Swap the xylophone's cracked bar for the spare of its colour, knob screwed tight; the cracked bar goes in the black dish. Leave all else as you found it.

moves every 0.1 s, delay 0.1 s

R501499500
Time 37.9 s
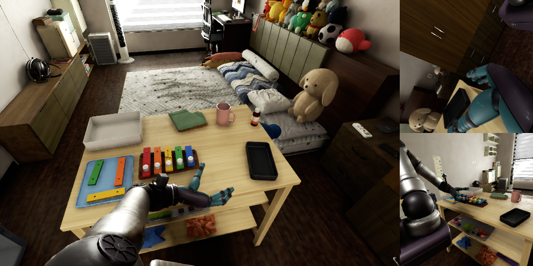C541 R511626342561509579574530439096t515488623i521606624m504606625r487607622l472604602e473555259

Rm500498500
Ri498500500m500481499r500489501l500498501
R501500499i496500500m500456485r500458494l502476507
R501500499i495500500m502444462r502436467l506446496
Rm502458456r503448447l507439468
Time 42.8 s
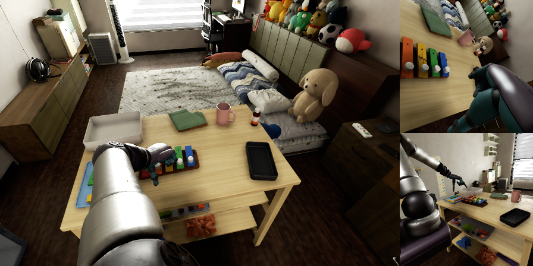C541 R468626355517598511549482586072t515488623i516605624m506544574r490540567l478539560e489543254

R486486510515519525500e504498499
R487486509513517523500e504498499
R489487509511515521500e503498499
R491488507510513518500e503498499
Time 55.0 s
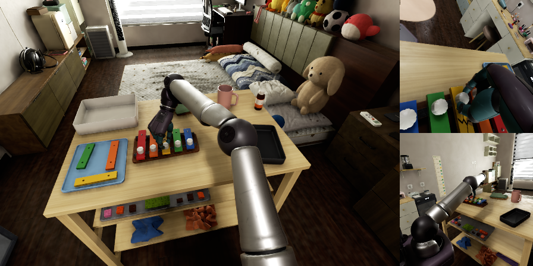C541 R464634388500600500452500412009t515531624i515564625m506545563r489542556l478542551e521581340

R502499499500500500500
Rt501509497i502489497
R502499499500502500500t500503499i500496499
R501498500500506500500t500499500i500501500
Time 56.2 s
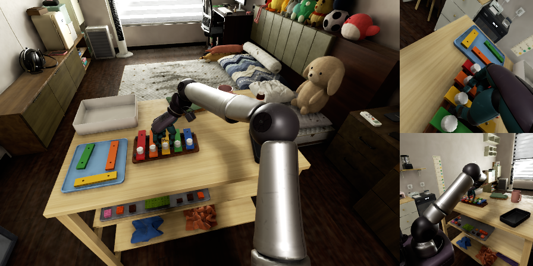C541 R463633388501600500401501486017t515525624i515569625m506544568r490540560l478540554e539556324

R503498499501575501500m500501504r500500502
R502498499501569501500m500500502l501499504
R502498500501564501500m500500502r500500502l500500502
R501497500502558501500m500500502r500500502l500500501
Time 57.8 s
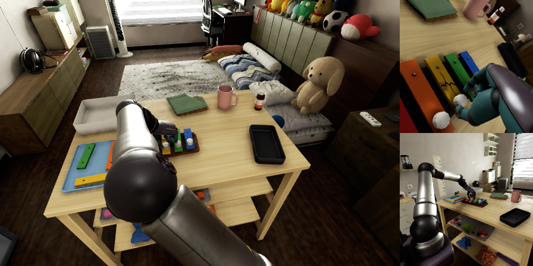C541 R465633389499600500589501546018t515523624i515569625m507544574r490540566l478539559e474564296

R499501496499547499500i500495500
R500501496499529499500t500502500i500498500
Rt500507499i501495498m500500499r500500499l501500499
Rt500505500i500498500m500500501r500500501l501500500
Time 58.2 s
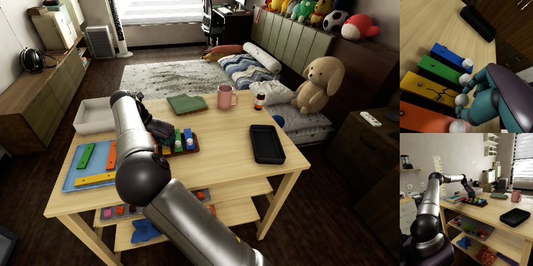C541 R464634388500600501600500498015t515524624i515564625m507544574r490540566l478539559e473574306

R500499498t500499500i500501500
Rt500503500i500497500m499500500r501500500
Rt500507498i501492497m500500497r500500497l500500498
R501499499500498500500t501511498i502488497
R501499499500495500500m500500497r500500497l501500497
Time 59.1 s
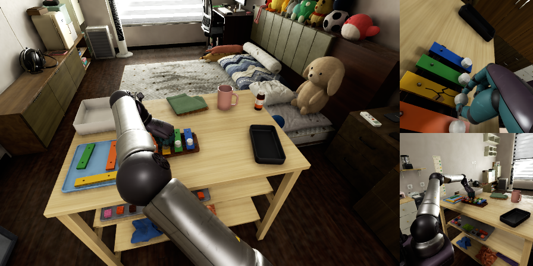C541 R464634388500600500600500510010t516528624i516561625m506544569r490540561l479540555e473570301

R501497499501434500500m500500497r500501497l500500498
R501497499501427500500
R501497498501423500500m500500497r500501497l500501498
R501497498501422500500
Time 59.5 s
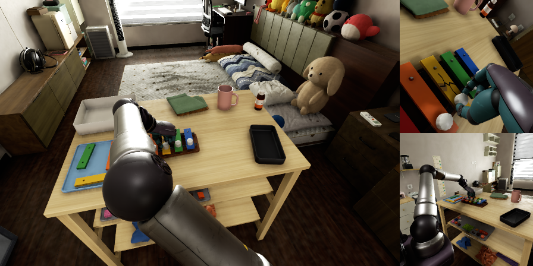C541 R465634389499600499572501569010t517527624i516560625m507544566r490541558l479540553e481553288

R501497497501424500500
R500497497501431500500t498511498m500501498r499501499l500501499
R501496497501438501500
R501496498501444501500
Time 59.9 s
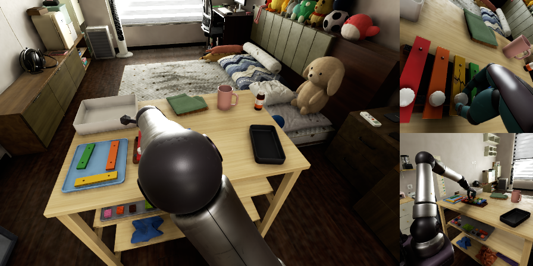C541 R464634388501600498502502600010t517528624i516561625m507545563r490542556l478541551e501541290

R502496499501448501500t498508498r500501499
R502496499501450501500
R502496500501449501500
R502497500500444502500
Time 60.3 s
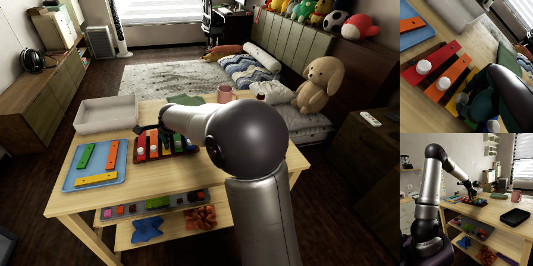C541 R464634388502600499449502586010t516529624i515562625m507545563r490543556l478542551e520539300

R502497500500439502500
R502497500499433503500
R502497501499428503500
R503497501499424503500
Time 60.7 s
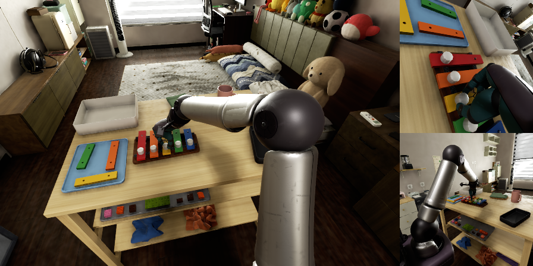C541 R463634388503600500408502538010t516528624i515562625m507545562r490543556l478542551e537548316

R503497501499423503500
R504498501499422502500
R504499501499423501500t498510497
R504499501499430501500
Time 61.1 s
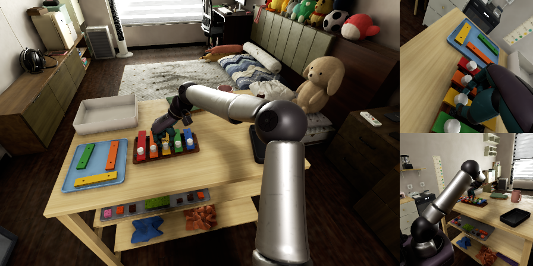C541 R463634388501600501409501459011t516527624i516561625m507545562r490543556l478542551e535567333

R503499500498441500500
R504499499498459500500
hold
hold
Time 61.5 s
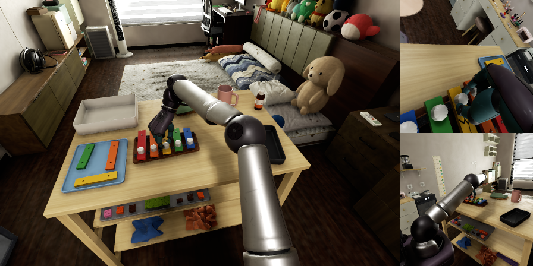C541 R464634388499600501448500415010t516528624i516561625m507545562r490543556l478542551e523580340

hold
hold
hold
R502499500500502500500t500508498i501491497
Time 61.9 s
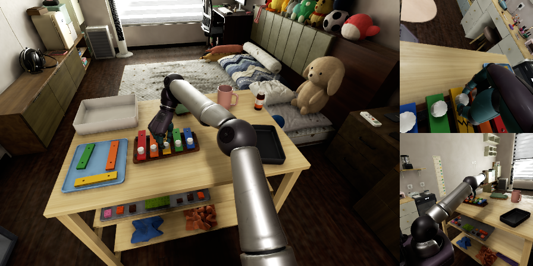C541 R464634388500600500452500412010t514528624i515561625m507545562r490543556l478542551e521581340

R502499501500505500500t500503499i500497499
R502499501500517500500t500499500i500501500
R502498501501531500500t500497500i500502500
R502498500501549500500t500495500i500504500
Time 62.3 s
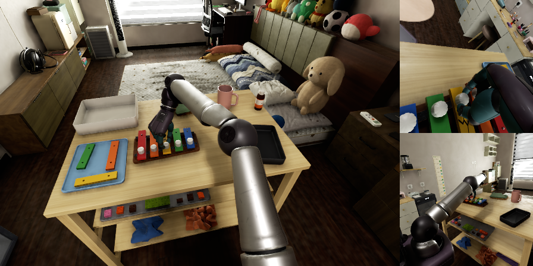C541 R464634388500600500445500417012t514527624i515564626m507545562r490543556l478542551e525579339

R501498499500564500500t500496500
R501498499500573500500t500499500
R501498499500578501500e528434447
R502498499500580501500t501501500i500502500m500499504r500498502l500499502
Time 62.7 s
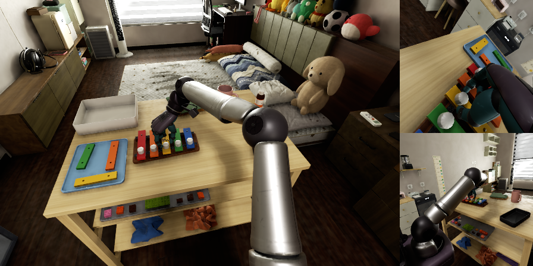C541 R464633389501600500406501465017t514524624i515567625m507545562r490543556l478542551e539561329

R503498499500580501500m500498507r500498506l500499503
R504498499501575501500i500502500m500498508r500499505l501497504
R503498499501570501500m500500503r500500503l501499505
R503498499502564501500m500500502r500500502
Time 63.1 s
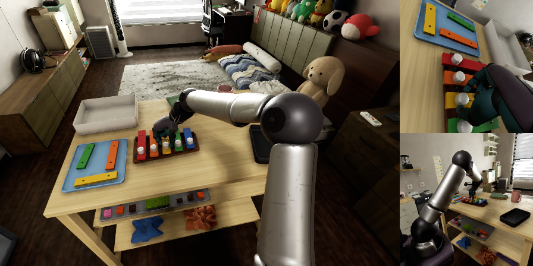C541 R464633388502600499410502544017t515524624i515569626m507543570r490541561l478539555e533544311

R502497500502558501500m500500502r500500502l500500503
R501496500502554501500t500500501m500499503r500500502
R501496500502552501500m500500502r500500502l500500502
R501496500502553500500m500500502r500500502
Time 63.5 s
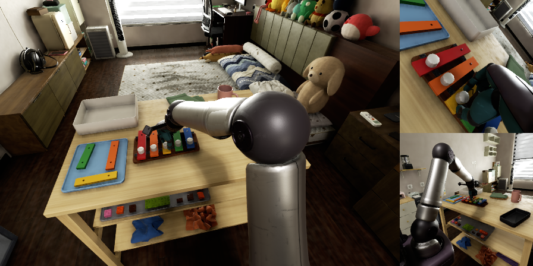C541 R464634389501600498452502588017t515524624i515569626m507542572r490541563l478539558e515539297

R501497500502555500500r500500502
R500496500502559499500m499501502r500500502
R500496500502566499500
R500496500502573499500
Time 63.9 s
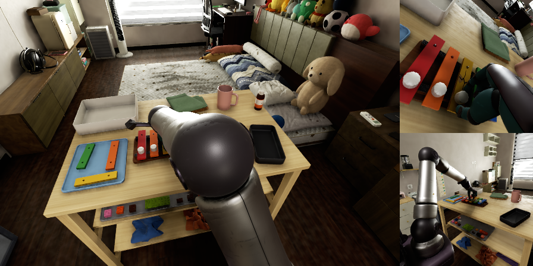C541 R465634389499600498508502600017t515524625i515570626m506543574r490541566l478539559e494544288

R500497500502577498500
R499498499501579498500
R499499498501580498500
R499501497500575499500t501506500i500495500
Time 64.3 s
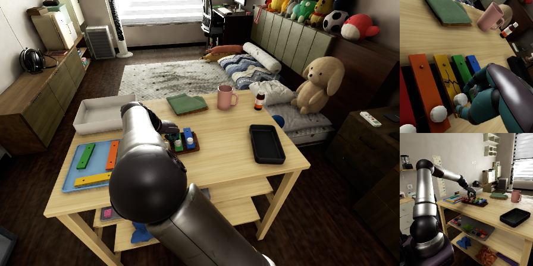C541 R465633390499600499577501564017t514524625i515570626m506543574r490541566l478539559e477559292

R500501496500564499500t501502500
R500501496499546499500i500494500
R501500497499524499500t500503499i500498499
R501499498499502499500t500509498i500494498m500500499r500500499l501500499
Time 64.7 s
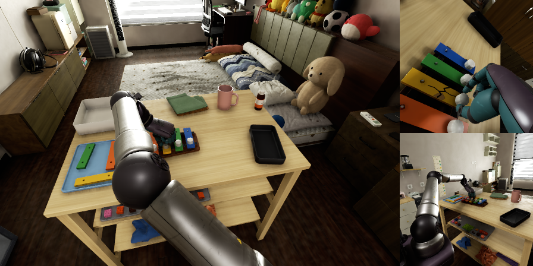C541 R465634389500600501600500504013t515526625i516565626m506543574r490541566l478539559e473573305

R501499498500482500500t501513497i501491497m500500497r500500497l501500497
R501498498500464500500t501514497i501490498
R501498498500447500500m500500497r500500497
R501497498500435500500t500512497i501491497m500500497r500500497l501500498
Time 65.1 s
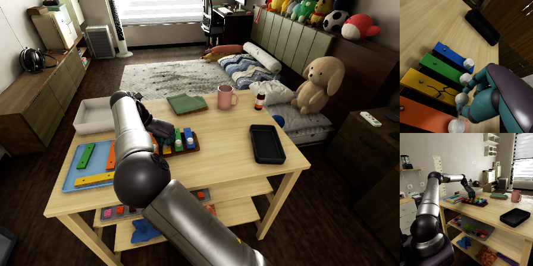C541 R465634389500600500598500522009t516529624i515563625m506543572r490541563l479539557e474566298

R501497498500427500500m500500497l501500498
R501497498500423500500m500500497r500500497l500500498
R501497497501421500500m500500497r500500497l500500498
R500497497501424500500
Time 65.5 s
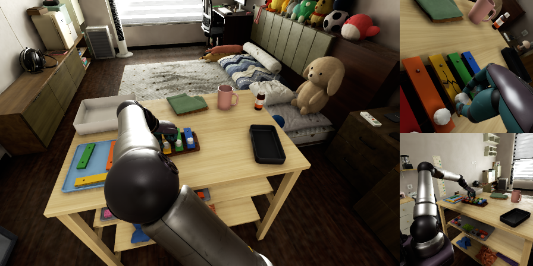C541 R465634389499600498557502582009t516529625i515563625m506544568r490540560l479540555e485550287

R500497497502430500500m500500497r500501497l500501498
R501497497502437501500
R501497498502443501500t498510497i502489497m500500497l500501498
R501496498502447501500
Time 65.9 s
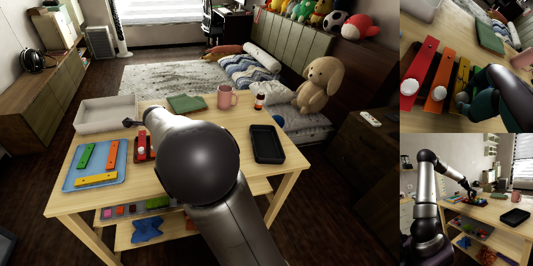C541 R464634389501600498487502599008t516531624i515564625m506544565r490541557l479540552e506540292

R501496499501449501500t498508497m500501498r499501499l500501499
R501496499501448501500
R501497499500444501500
R501497499500439502500
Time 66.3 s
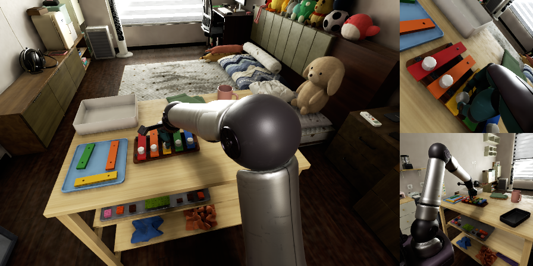C541 R464634388502600499438502578009t514531624i515565625m506545563r490542556l478541551e525540303

R501497499500433502500
R501497499500428503500
R501497499499424503500
R501497500499422503500t502510498r500501499
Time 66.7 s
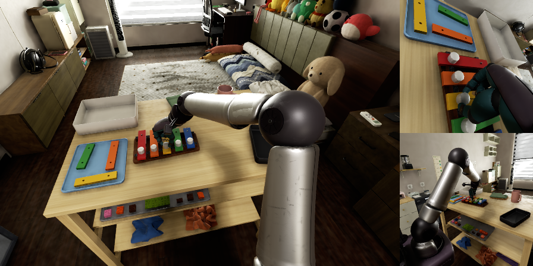C541 R464634388502600500402502520009t513529624i516563625m506545562r490542556l478542551e539552321

R502498500499422502500
R502499500500423501500
R502499500500430501500
R502499499499441500500
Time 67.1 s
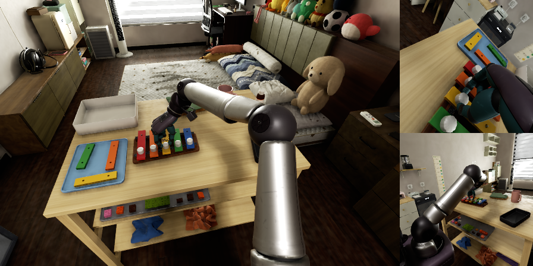C541 R464633388500600501419500442010t515529624i516563625m506545562r490543556l478542551e532572336

R502499499499459500500
hold
hold
hold
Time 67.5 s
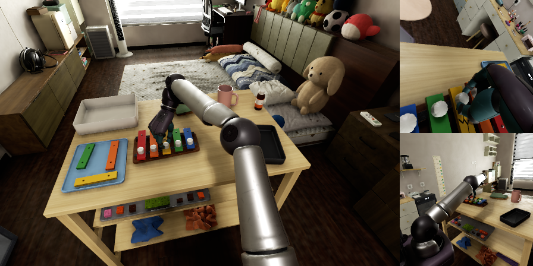C541 R464633388499600500450499414009t516530624i516563625m506545562r490543556l478542551e523580340

R501499499500499499500
hold
hold
hold
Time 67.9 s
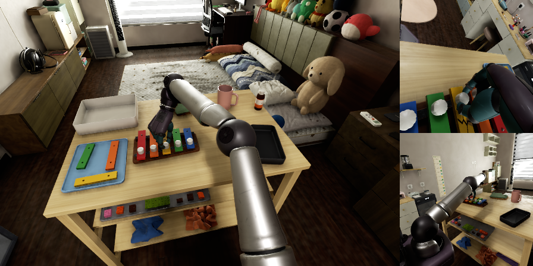C541 R464634388500600500452500412009t515530624i516563625m506545562r490543556l478542551e521582340

R501499499500502500500t500509498i501492498
R501499499500506500500t500503499i501497499
R501499500500517500500t500499500i500501500
R501499500501531500500t500497500i500503500
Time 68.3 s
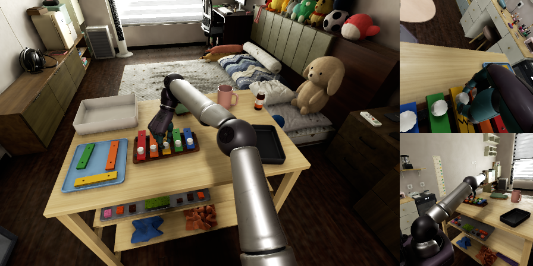C541 R464634388500600500448500415011t515529624i516564625m506545562r490543556l478542551e523580340

R501498499501549500500t500496500i500504500
R501497499501563500500
R502497498500573501500i500501500
R502498498500578501500t500499500m500499505r500499502l500499501
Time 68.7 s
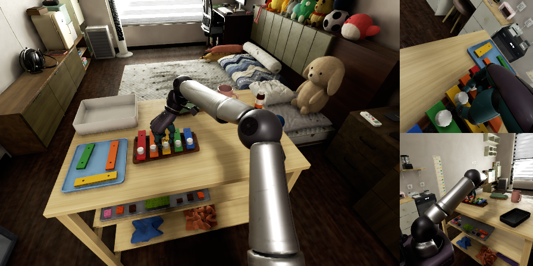C541 R464633388501600500410501456016t515525624i516568625m506545562r490543556l478542551e536566333

R502498498500580501500t500499500i499501500m500499506r500498506l501498505
R502499499500579501500m500500506r500499504l500499504
R503499499501575501500m500500506r500499507l500499503
R503498500501569501500m500500505l501498503
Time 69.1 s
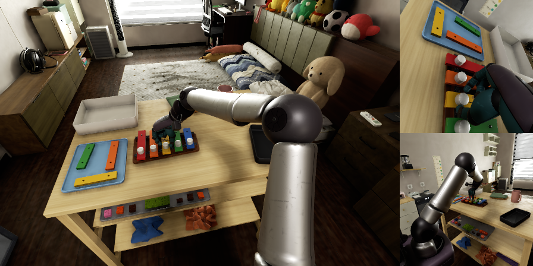C541 R463633388502600499404502527017t515525624i515569625m506544569r490541560l478540555e539551320

R503497500502563501500m500499504r500499505
R502496500502558501500m500500502r500500502l501499503
R501496500502554501500m500500502r500500501
R500496500502552500500m500501501
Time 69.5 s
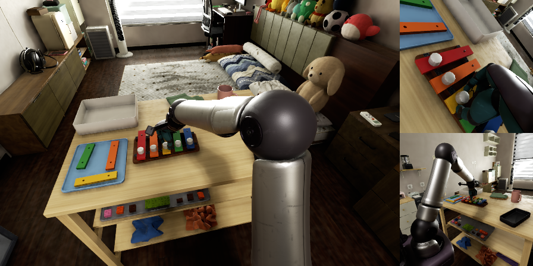C541 R464634388500600498447502585017t515524624i515569625m506543573r490540566l479538558e520539300

R500496500502553500500l500501501
R500497500502554499500e427512464
R500496500502559499500
R500496500502566499500
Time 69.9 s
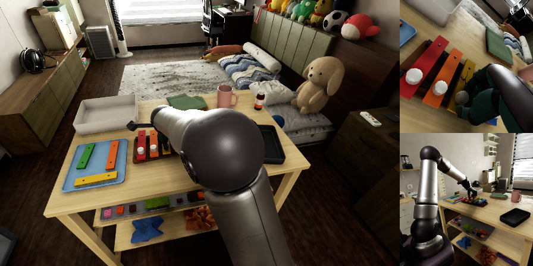C541 R464634388499600498500502600017t515524624i515569625m506543574r490540566l479539559e500541290

R500496500502573498500
R499497499502577498500
R499498499501579498500
R499499498501579498500
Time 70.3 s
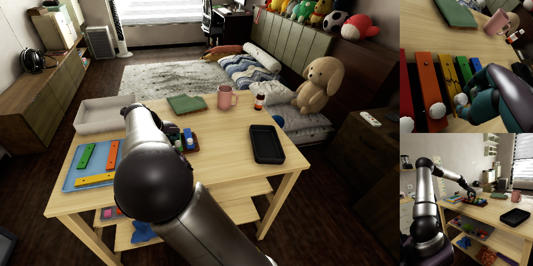C541 R465634389499600499570502571017t515524624i515569625m506543574r490540566l479539559e480555289

R499500497500574498500i500496500
R499501496500563498500
R499501496499545499500i500496500
R500500496499524499500i500496500
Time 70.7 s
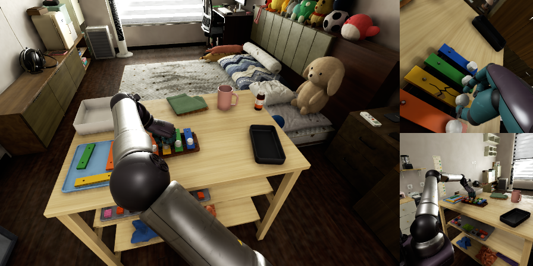C541 R465634389500600501600500509016t515524624i515566625m506544574r490540566l479539559e473571302

R500499497499502500500t500501500i500499500
R500498498499483500500t501506499i501496499m500500499r500500499l500500499
R500498498500464500500t501511498i501492498m500500497r500500497l501500497
R501498499500447500500t501512497i501490497
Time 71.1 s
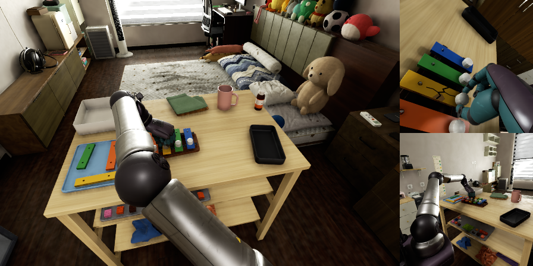C541 R464634389500600500599500515011t515528624i516563625m506544573r490540565l479539558e473570301

R501497498500434500500t501508498i501492498m500500497r500500497l501501497
R501497498500426500500t500509498i501491497m500500497r500500497l501500497
R501497498501423500500m500500497l500500498
R500497498501422500500t499510498i501491498m500500497r500500497l500500498
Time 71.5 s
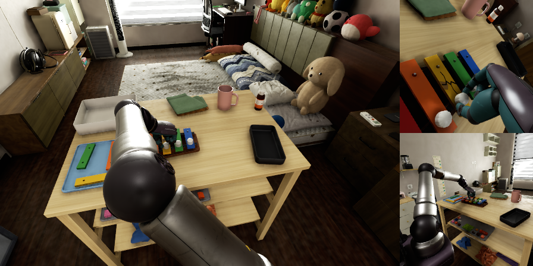C541 R465634389499600499565501576010t516528624i515562625m506544569r490540561l479539555e481553288

R500497497501424500500m500500497r500501497l500500498
R500497497501431500500
R501497498502438501500i502489497m500500497r500501498l500501498
R501497498502443501500
